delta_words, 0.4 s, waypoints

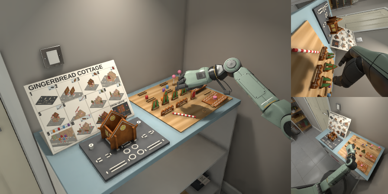R 173 511 958, -38 68 63, -92 -20 -34, 27, tips 19 24 149, 20 88 150, 8 52 90, -13 48 80. Camera 631, -2 50 87, 100 4 0

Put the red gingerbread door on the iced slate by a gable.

R right 77 down 24 away 75 tipaway 13 ccw 19 tipright 3 close 1t500500500i500500500m500501500r500500499
